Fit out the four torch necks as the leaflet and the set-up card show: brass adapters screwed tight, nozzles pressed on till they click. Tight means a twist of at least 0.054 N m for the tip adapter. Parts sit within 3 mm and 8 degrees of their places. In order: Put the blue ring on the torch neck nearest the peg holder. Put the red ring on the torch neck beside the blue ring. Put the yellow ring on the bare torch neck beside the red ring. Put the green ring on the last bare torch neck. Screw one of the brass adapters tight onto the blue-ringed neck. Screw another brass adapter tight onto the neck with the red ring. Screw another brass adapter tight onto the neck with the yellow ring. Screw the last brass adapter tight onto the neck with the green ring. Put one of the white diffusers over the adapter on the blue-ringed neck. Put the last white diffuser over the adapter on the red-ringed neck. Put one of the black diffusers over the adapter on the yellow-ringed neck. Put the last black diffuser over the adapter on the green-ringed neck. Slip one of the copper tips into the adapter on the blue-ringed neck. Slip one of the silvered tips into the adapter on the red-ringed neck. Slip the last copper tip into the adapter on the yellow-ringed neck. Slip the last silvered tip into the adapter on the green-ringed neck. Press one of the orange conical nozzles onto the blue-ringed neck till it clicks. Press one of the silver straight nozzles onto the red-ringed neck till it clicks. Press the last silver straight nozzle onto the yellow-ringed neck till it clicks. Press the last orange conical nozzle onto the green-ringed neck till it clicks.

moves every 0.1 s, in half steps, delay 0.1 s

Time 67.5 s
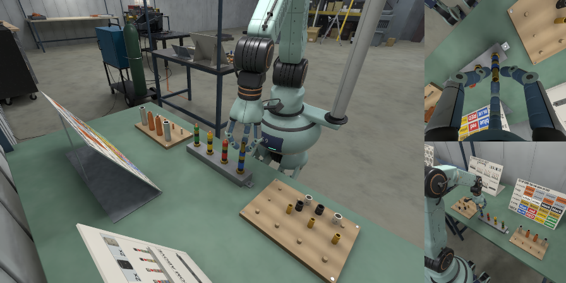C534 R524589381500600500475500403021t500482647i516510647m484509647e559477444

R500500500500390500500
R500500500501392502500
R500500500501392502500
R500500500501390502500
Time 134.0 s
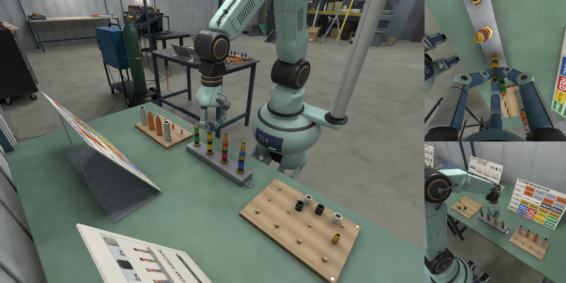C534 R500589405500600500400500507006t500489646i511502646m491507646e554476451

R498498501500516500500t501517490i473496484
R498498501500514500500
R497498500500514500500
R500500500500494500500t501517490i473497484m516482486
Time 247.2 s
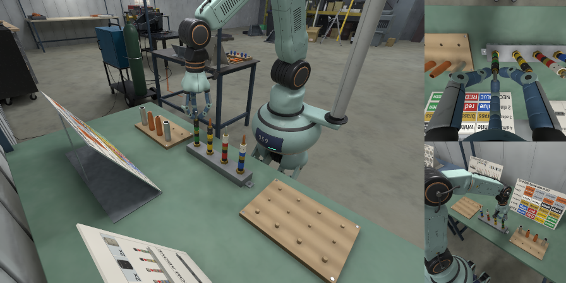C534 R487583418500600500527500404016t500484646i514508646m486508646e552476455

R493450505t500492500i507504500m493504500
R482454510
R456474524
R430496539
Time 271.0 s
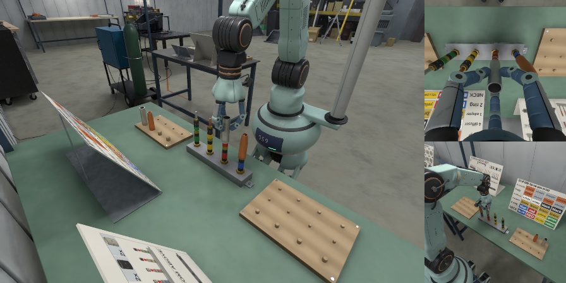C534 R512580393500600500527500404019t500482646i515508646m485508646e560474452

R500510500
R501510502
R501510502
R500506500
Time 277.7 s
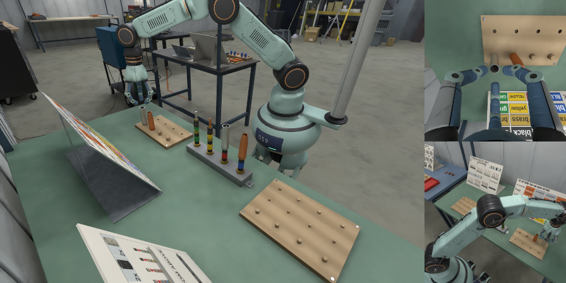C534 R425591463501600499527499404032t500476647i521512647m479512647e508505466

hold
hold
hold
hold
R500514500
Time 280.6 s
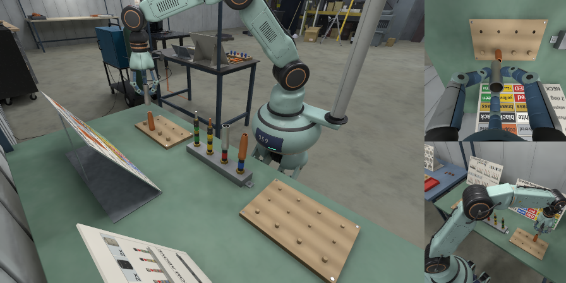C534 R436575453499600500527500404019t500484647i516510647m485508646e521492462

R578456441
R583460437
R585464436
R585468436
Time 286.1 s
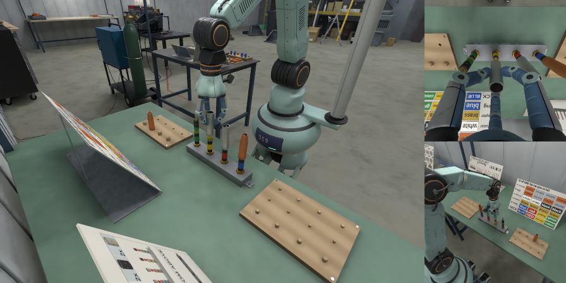C534 R499582406500600500527500404019t500484647i516510647m485509646e556475454

Rt501513494m514494493
Rt501513494
Rt501513494
Rt501513494
Rt502519490i473483481m521489487
R501502502t502522487i469481477m525487483
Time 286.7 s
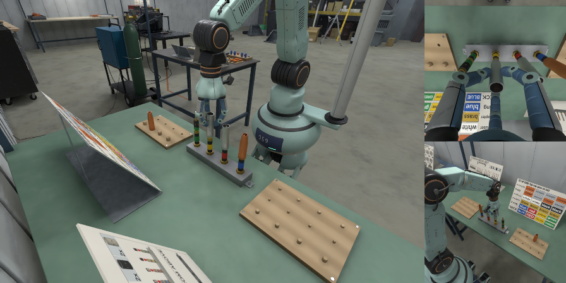C534 R499583406500600500527500404019t500484647i516510647m485509646e556475453

R501504502t502523487i468481476m526487483
R501504502t502522487
R500506500t502522488i469482477
R500508500t502521488
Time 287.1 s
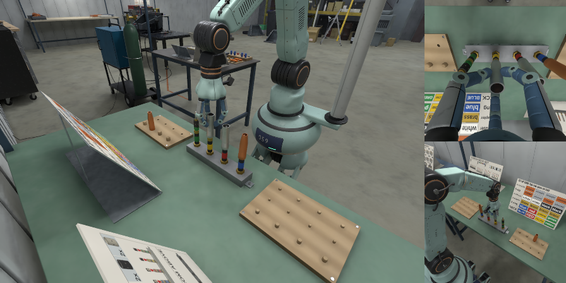C534 R499583406500600500527500404018t500485646i516510647m485508646e556475453

R500508500t502521488
R497508500t502521488i470482478
R497510500t502521488
R499512498t502521488
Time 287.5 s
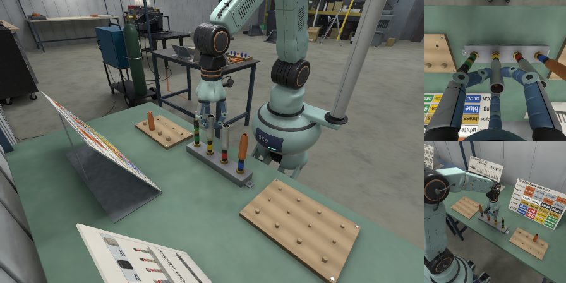C534 R499585406500600500527500404018t500485646i516510646m485508646e555475453

R500512500t502521488
R500512500t502521488m527488483
R500514500t502521488
Rt502520488
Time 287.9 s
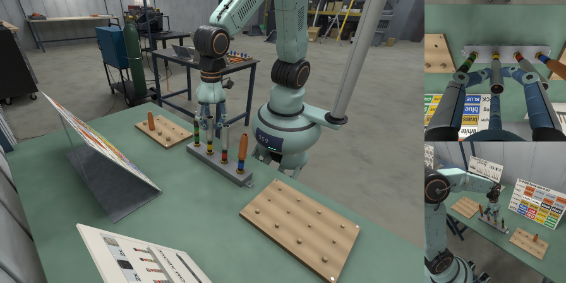C534 R499586406500600500527500404017t500485646i516510646m485508646e555475452

Rt502520488
Rt502520489
Rt502520489
Rt502520489
Rt502520489m527489483
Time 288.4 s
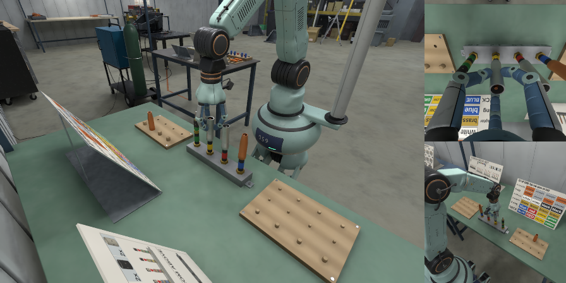C534 R499587406500600500527500404017t500486646i516510646m485509646e554476452

R500504500t502520489
R500498500t502520489
R500494500t502520489
Rt502520489
Rt502520489
Rt502520489
Rt502520489
R500500500t502520489
Rt502520489
Rt502520489
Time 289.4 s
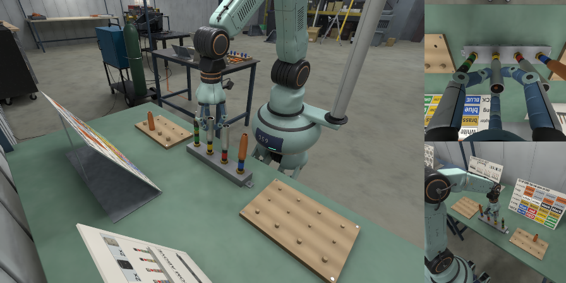C534 R499587406500600500527500404018t500485646i516510646m485509646e555476452

Rt502520489
Rt501512494i480488489m518493491
R500496500t500502499i496498499m503499499
R498496501t500498500i501501500m499501500
Rt500496500i503502500m497502500
Rt500493500i505502499m495503500
Rt500492500i505502499m494503500
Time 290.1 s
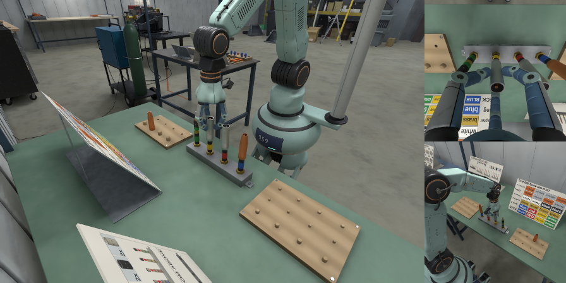C534 R499586406500600500527500404023t500483646i518512647m483510647e555476452

Rt500495500i503501499m496502500
Ri501500500
Ri499499500
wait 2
R500476500
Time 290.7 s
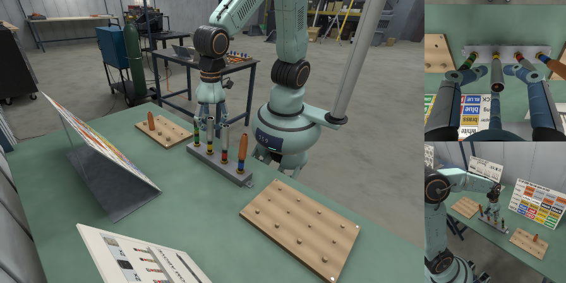C534 R499586406500600500527500404033t500476646i521513646m478513647e555475452

R500450500
R498436501
R490438507
R462452526
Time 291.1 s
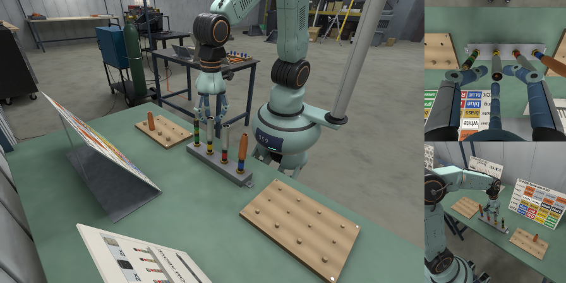C534 R499577406500600500527500404033t500476646i521512646m478513647e558474455

R433474547
R413490561
R409504566
R411514565
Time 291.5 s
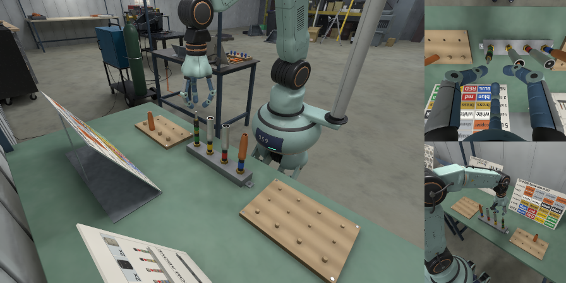C534 R486570415500600500527500404033t500476646i521512646m478513647e555474456

R412518562
R410522563
R411526565
R411530565
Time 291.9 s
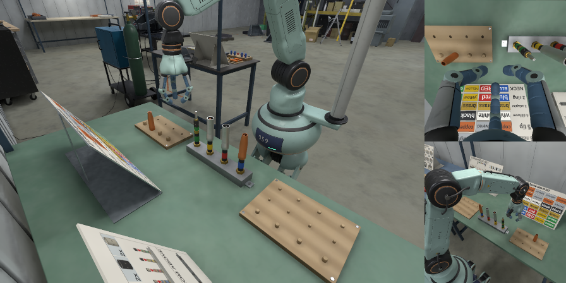C534 R467573429501600500527499404033t500476646i521512646m478513647e542479456

R414534562
R413540561
R418544557
R428550550
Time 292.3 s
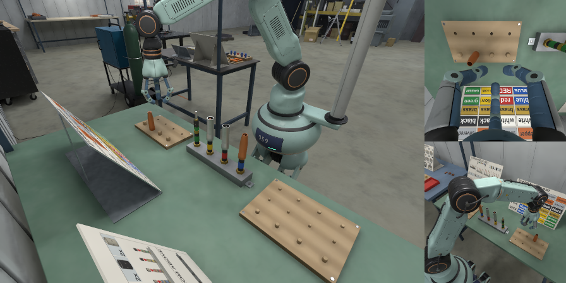C534 R447580443501600500527499404033t500476646i521512646m478513647e527488458

R446552538
R469548522
R489536508
R500518500
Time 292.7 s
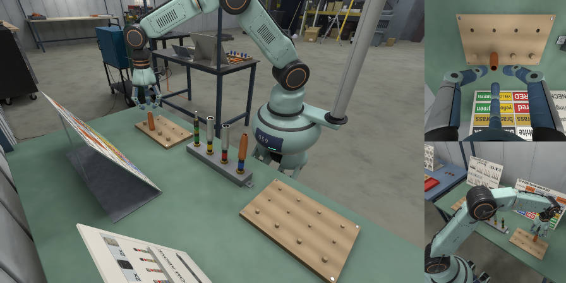C534 R435591452501600500527499404033t500476646i521512646m478513647e515497460

R502508499
hold
hold
hold
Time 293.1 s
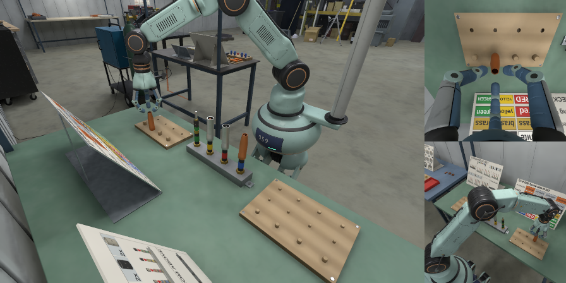C534 R435594452500600500527500404033t500476646i521512646m478513647e515498460

R500514500
R501528502
R500534503
R500534500
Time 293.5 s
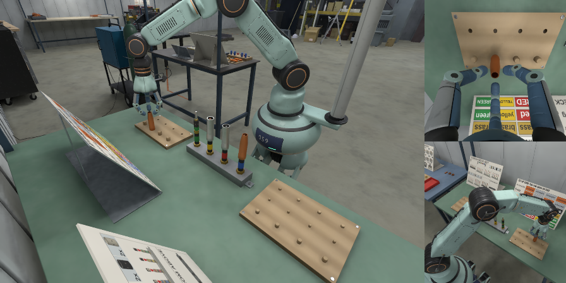C534 R435598452500600500527500404033t500476646i521512646m478513647e514499460

R500534500
R500532500t500504500i496498500m504498500
R500520500
Rt500504500i496498500m504497500
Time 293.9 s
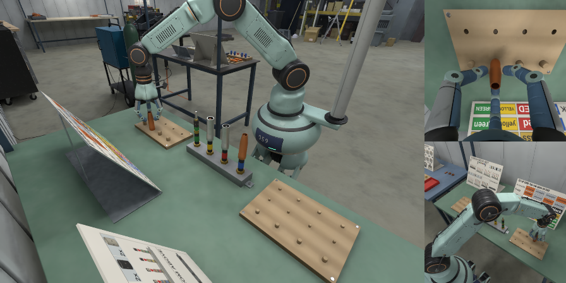C534 R435605452500600500527500404030t500478646i520512647m480512647e512501460

R500502500t500504500i496497500m504497500
Rt500504500i496497500m504497500
R500500500t500499500i498499500m504498500
Rt500501500m501500500
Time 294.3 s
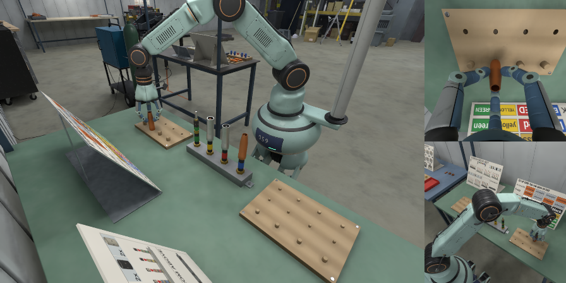C534 R435605452500600500527500404022t500481647i517510647m484509647e511502460

Rt500506497i492495496m507496496
Rt500511495i487492493m512493493
Rt500510496
hold
Rm510494495
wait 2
R500476500
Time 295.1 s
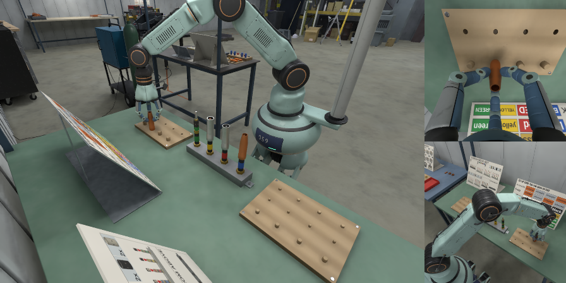C534 R435605452500600500527500404020t500482646i516509646m485508646e511502460

R502450499
R505434497
R511426492m511494495
R534422479t500511495i486491492m513493493
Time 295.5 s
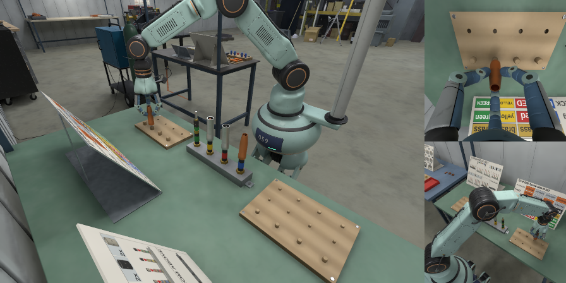C534 R436596452500600500527500404020t500482646i516509646m485508646e515498460

R557426463t500512494i485490491m514492492
R572426452t500513494i484489491m515492492
R577434449
R580438447
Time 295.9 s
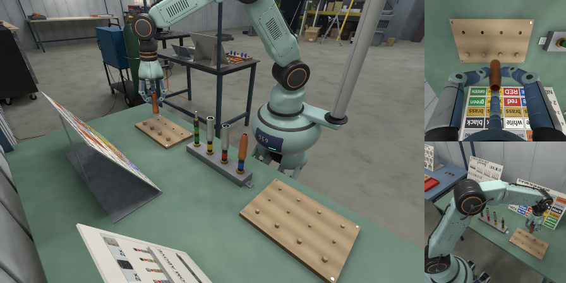C534 R446580445499600500527500404019t500482646i515509646m485508646e527488459

R581442445
R583448444
R585452443
R584456442
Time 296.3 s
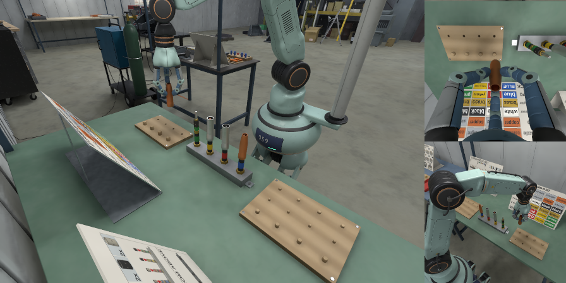C534 R464567433499600500527500404019t500482646i516509646m486508646e544478457

R584462442
R577480449
R562498459
R534514476
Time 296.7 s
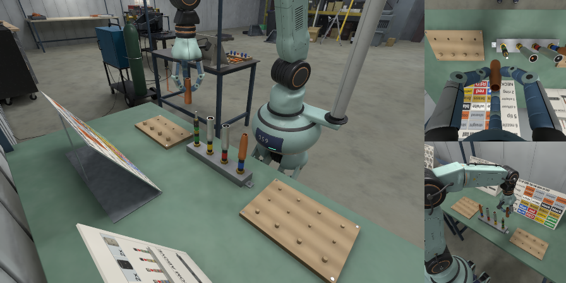C534 R482560421499600501527501404019t500482646i516509646m486509646e557473459

R510522490m513491492
R502518499
R500508500
hold
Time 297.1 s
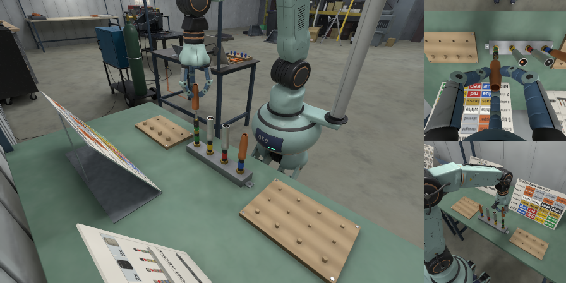C534 R487563418500600500527500404019t500482646i516508646m486508646e558473459

hold
hold
R500502500
R502506499i483491490m512491493
R502508499
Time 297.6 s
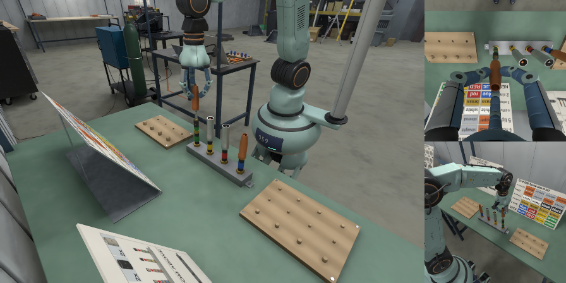C534 R487564418500600500527500404019t500482646i516508646m486508646e558473458

R500508500
R500510500
R500510500
R500510500
